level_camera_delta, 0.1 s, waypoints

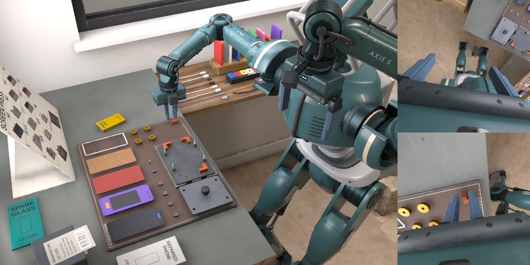R -118 896 1190, 0 100 0, 92 0 39, 19. L 207 500 647, 0 100 0, -56 0 83, 110. Base. Camera 936, -1 64 77, 100 2 0

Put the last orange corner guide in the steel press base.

R500507500500500500500 L500500500 B500500500
